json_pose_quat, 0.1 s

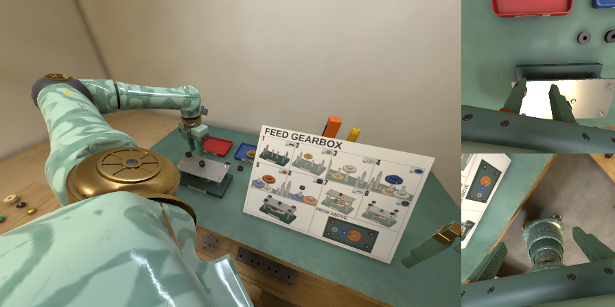R 410 -26 249, 0 0 -100, 0 -100 0, 110. L 261 609 112, 0 0 -100, 42 -91 0, 38. Base. Head 62 39. Camera 131 76 523, 37 69 -63, 88 -47 0
{"right": {"position": [0.410, -0.026, 0.249], "rotation": [0.000, -1.000, 0.000, 0.001], "gripper": 0.110}, "left": {"position": [0.261, 0.609, 0.112], "rotation": [0.002, -0.976, -0.217, -0.002], "gripper": 0.038}, "base": [0.000, 0.000, 0.000], "head": [1.082, 0.677]}

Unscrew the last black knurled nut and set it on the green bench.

{"right": {"position": [0.411, -0.026, 0.249], "rotation": [0.000, -1.000, 0.000, 0.000]}, "left": {"position": [0.232, 0.624, 0.120], "rotation": [0.005, -0.999, -0.047, 0.001]}}
